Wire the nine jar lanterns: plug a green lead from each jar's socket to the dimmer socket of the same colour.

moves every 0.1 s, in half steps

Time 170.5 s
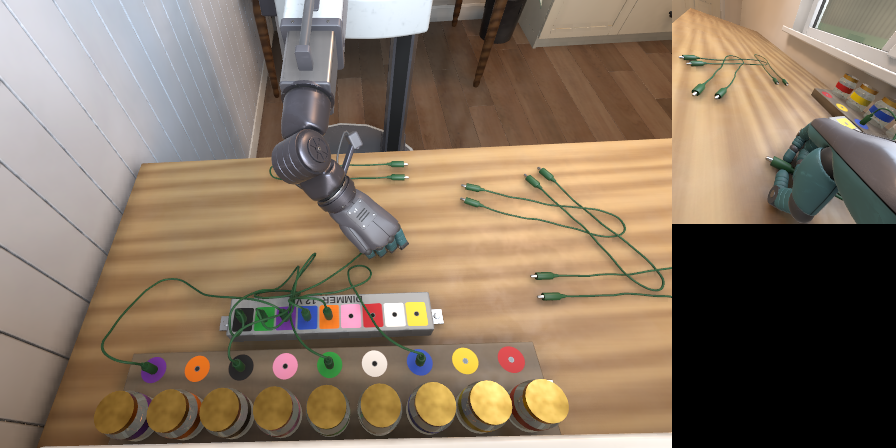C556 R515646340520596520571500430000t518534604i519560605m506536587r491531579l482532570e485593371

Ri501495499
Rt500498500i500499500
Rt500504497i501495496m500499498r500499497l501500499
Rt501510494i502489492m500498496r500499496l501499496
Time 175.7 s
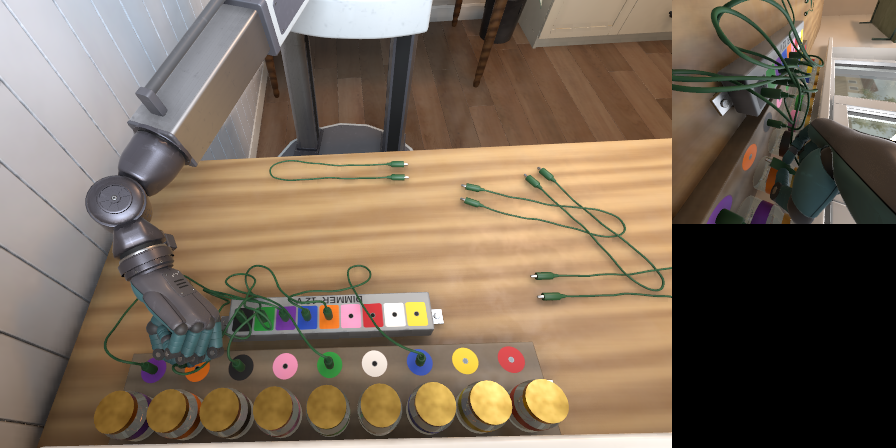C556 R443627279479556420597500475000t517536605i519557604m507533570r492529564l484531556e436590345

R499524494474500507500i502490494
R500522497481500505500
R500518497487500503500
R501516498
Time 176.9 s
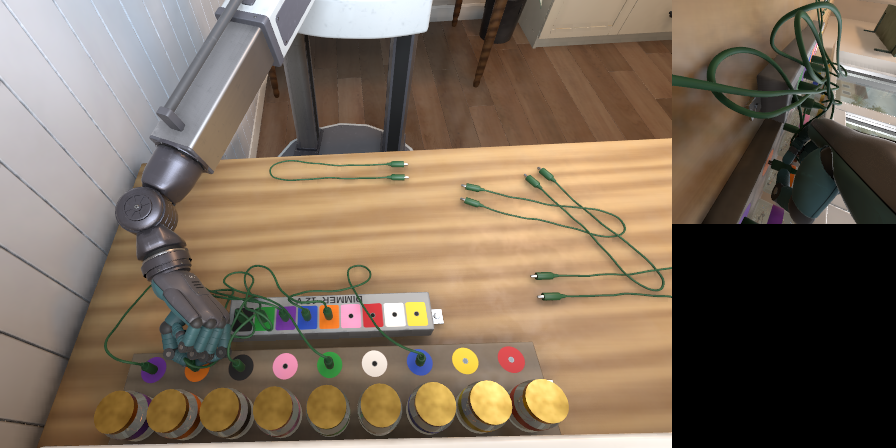C556 R443633280478545413597500475000t516536605i519556603m507533570r492529564l484531556e437601350

Rt504521485i504481485
hold
hold
R500508500t505527478i506477479
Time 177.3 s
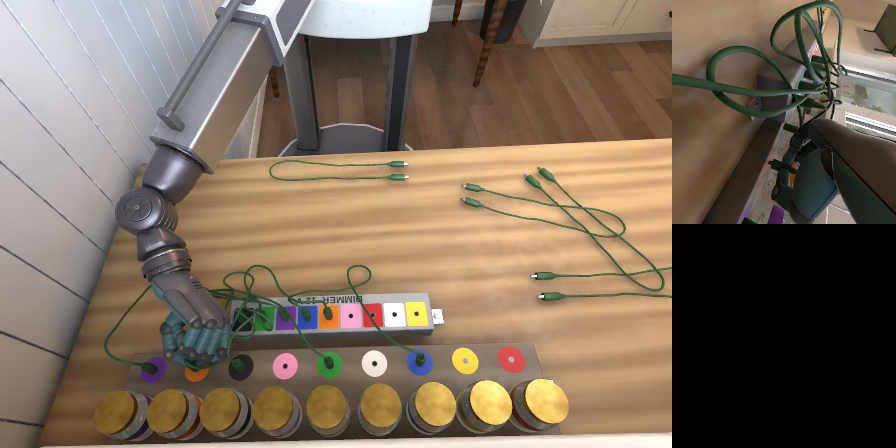C556 R443633280478545413597500475000t516536605i520556603m507533570r492529564l484531556e437601350

R500514503t506528476i506476477
R498518499i506475476
R498520493
R499520494
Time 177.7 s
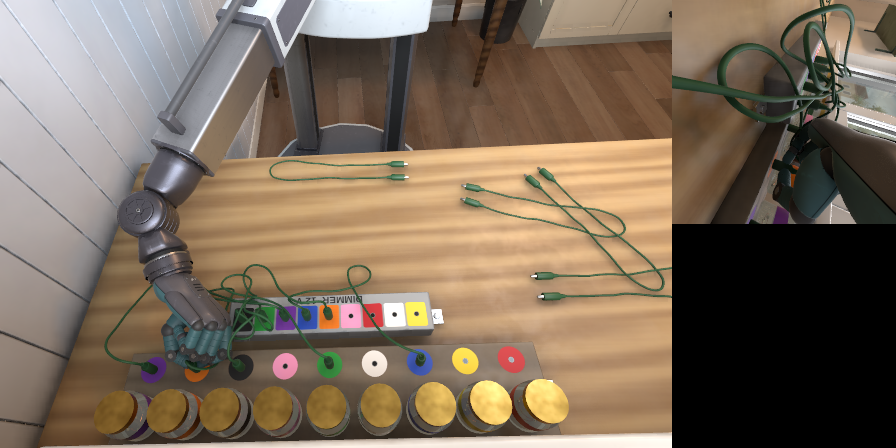C556 R442634280478545413597500475000t515537605i519557603m507533570r492529564l484531556e437603350

R501518498
hold
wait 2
R501508498
R500500500
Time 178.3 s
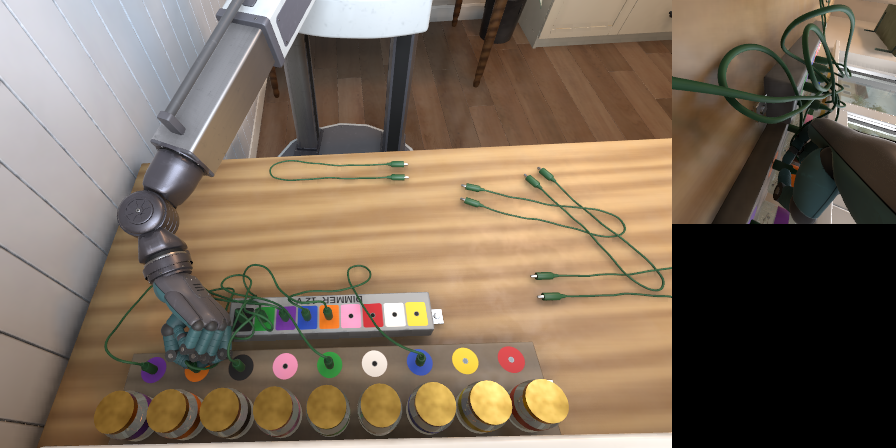C556 R442634280478545414597500475000t515537605i519557604m507533570r492529564l484531556e437603350

R500498500
R500496500
hold
Rt506527477i506475477
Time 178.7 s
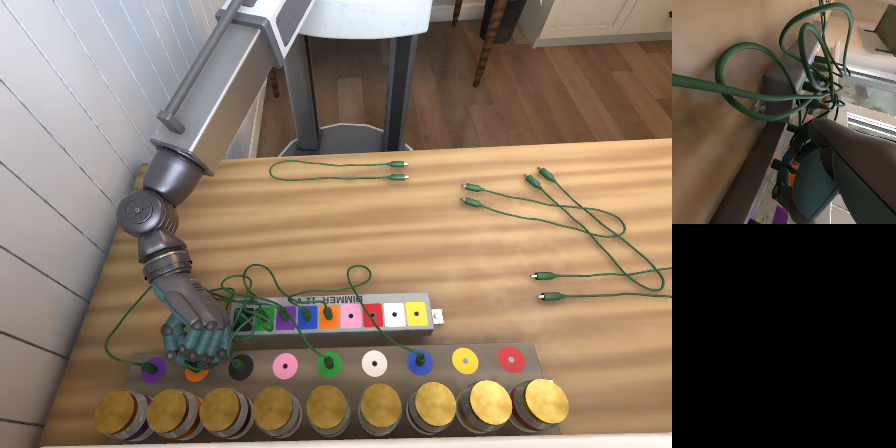C556 R442634280478545413597500475000t516537605i519557604m507533570r492529564l484531556e437602350

Rt504523481i505478481
Rt504519485i504481485m500499499l500500499
Rt503515489i503485489r500500498
Rt503514490i503486490l501500500
Rt503510493i502491493m500501504r499500502l501499503
R500500497t502500497i500501499m499503510r499501510l501499508
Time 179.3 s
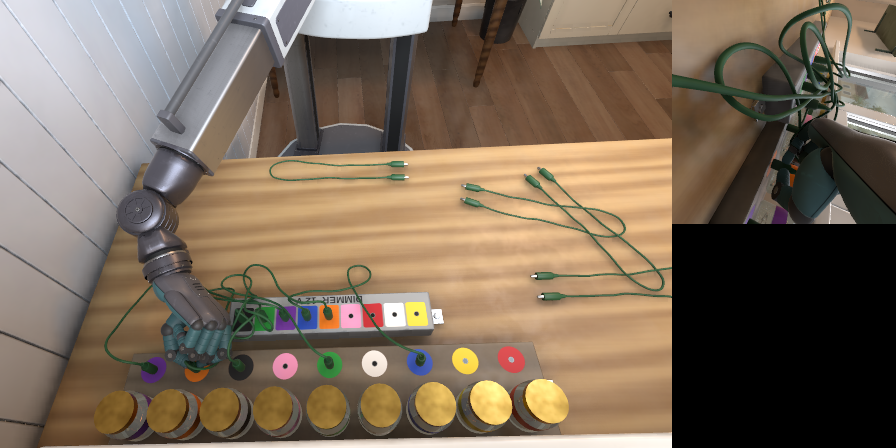C556 R442634280478545413597500475000t517537605i520557603m507532571r492528565l484531556e437602350

R500498500t500493499i498508501m499502512r499501509l499501514
R500496503t500492500i498510502m500502509
R501490508t500492501i498510502m500501505r500501503l499502508
R500484516t500497500i498507501m500501503r500501503l499501505
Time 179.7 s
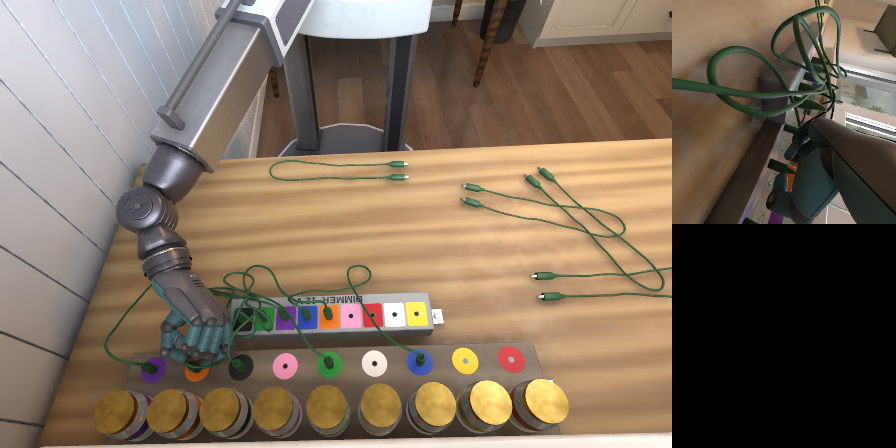C556 R443632281478545413597500475007t517529604i518567605m507535582r492530575l482532568e437601351

R499484526m500501503r500501503l500501502
R498486530m500501503l500501502
R499492520t500501500i499500500m500501503r500501501
Rm500501503
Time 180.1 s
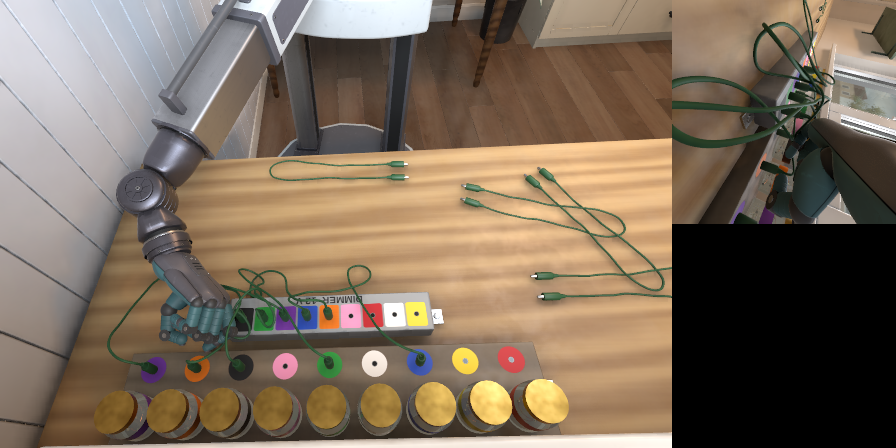C556 R443630286478545413597500475009t517529604i517569605m507536585r492531578l482532570e437598356

R497502500i499498500
Ri500498500
Ri500498500
Ri500498500
R502494504
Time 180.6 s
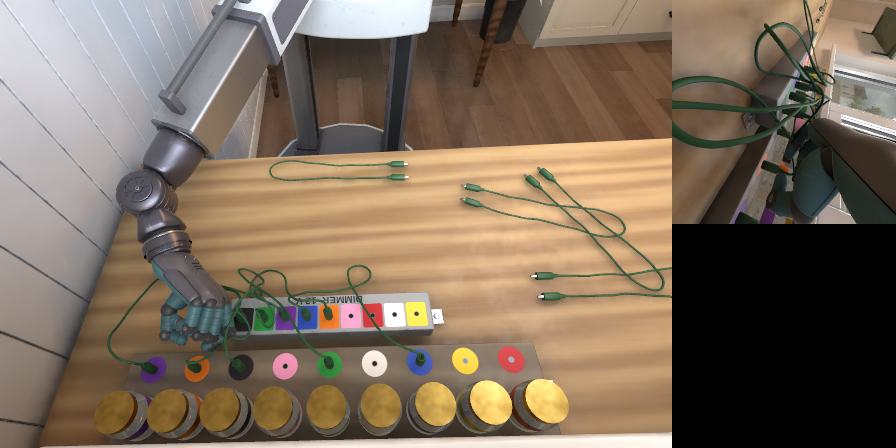C556 R443630286478545413597500475007t517530604i518567605m507536587r492532578l482533570e437599356

R504482514
R505468522
R505456522
R502452510
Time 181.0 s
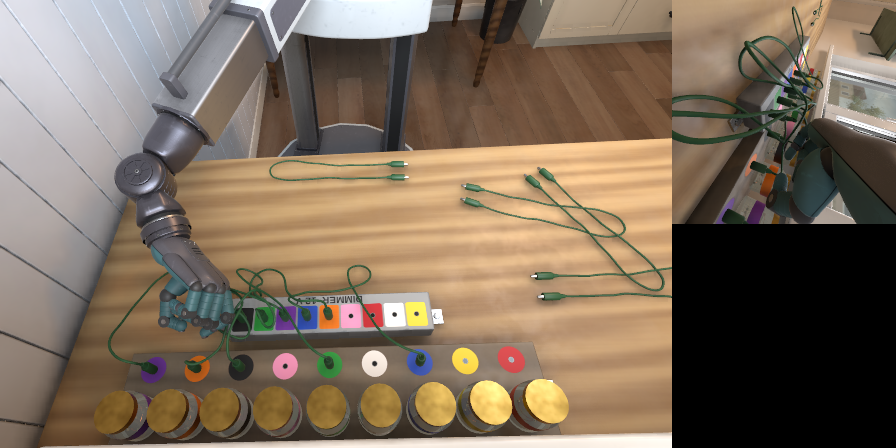C556 R444624290478545413597500475007t517530604i518566605m507536587r492532578l482533570e438593360

R498456490
R494462479
R494472476
R494482482
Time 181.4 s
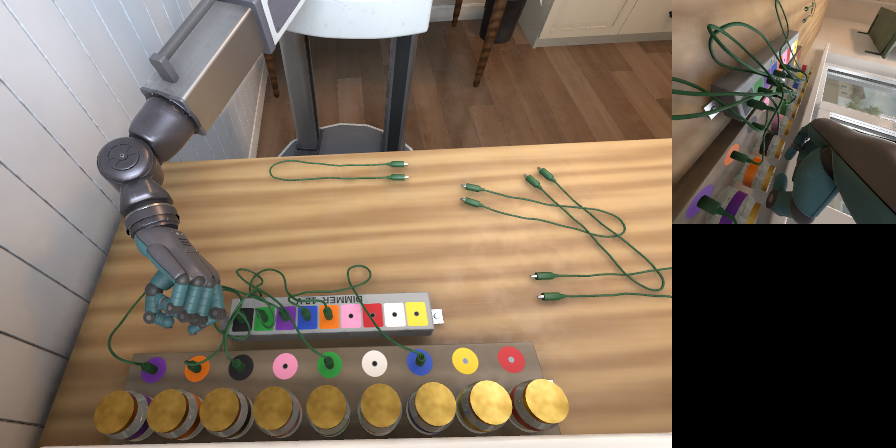C556 R443616287478545414597500475007t517530604i518566605m507536587r492532578l482533570e438586357

hold
hold
hold
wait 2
B499504500
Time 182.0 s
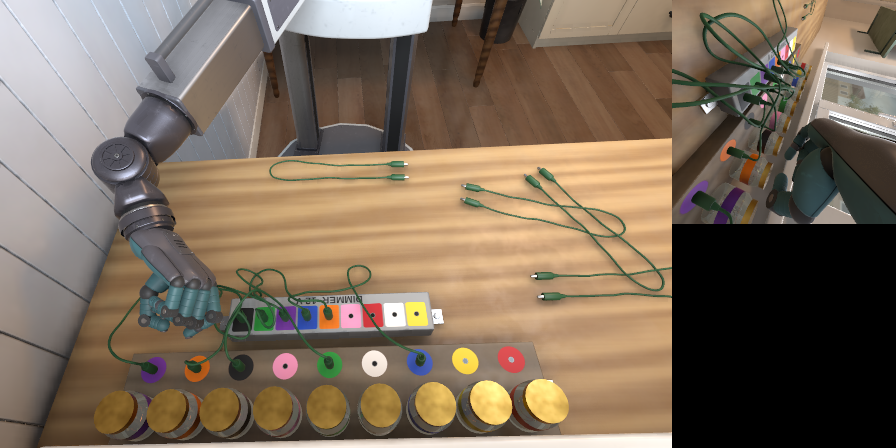C556 R442615286478545413597500475007t517530604i518566605m507536587r492532578l482533570e437586357

B498511500
B497519500
B497526500
R504500498 B496533500
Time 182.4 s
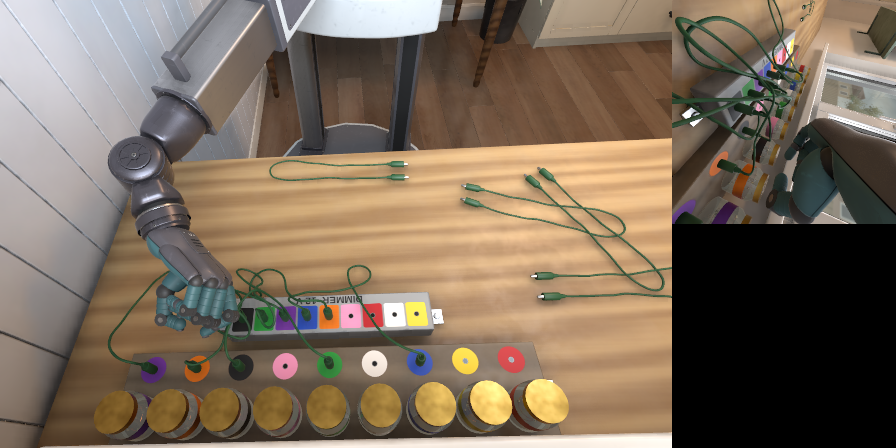C556 R449615286478545413597500475007t517530604i518566605m507536587r492532578l482533570e444586357

B494541501
B493547501
B492552500
B492556500
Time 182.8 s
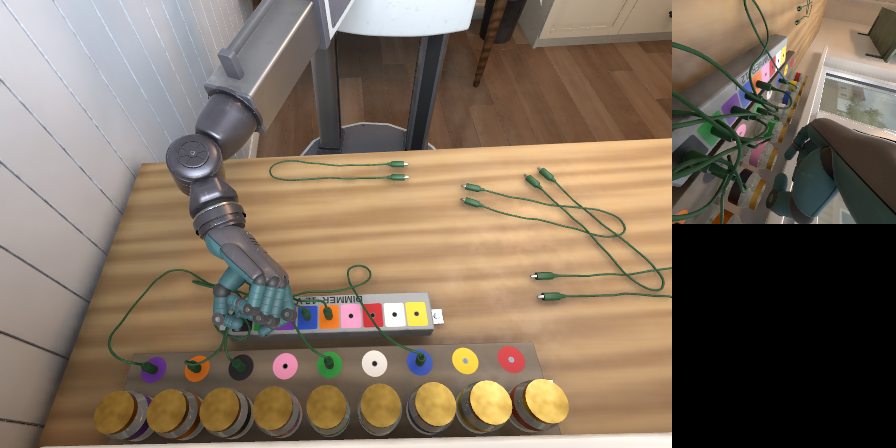C556 R469615286478545413597500475007t517530604i518566605m507536587r492532578l482533570e464586357

B491561501
B491563501
B490565500
B490566500
